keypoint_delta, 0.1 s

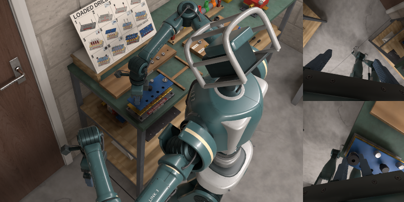R -13 1168 911, 0 100 -1, 5 1 100, 29. L -154 1100 544, 0 100 0, 19 0 98, 110. Base. Camera 1286, 3 79 61, 100 -4 0

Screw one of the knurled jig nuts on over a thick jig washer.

R500504500500500508500500492 L500500500 B500500500
